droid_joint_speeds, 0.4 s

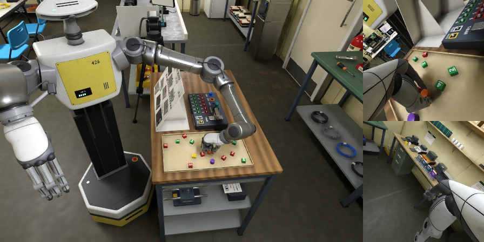R joints 79 66 -37 102 -107 99 -133, 606 -222 423, 0 0 -100, 100 0 0, 104, tips 9 -10 133, 25 112 135, 7 113 135, -11 113 131. L joints 59 62 -80 63 -61 93 39, 545 388 27, 0 0 -100, 84 54 0, 8, tips 16 -32 134, 17 -66 135, 7 -47 80, -11 -44 71. Torso joints 786. Base. Camera 1033 -152 899, -59 43 -69, 57 82 3

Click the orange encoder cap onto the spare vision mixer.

[0.00, 0.00, 0.00, 0.00, 0.00, 0.00, 0.00, 0.00, 0.000, 0.000, 0.000, 0.000, 0.000, 0.000, 0.000, 0.000, 0.000, 0.000, 0.000, 0.000, 0.07, 0.28, 0.07, 0.30, 0.05, 0.11, 0.11, 1.00, 0.010, -0.058, -0.030, 0.011, 0.057, -0.034, 0.000, 0.000, -0.011, 0.000, 0.000, -0.013, 0.000, 0.000, 0.000, 0.000]
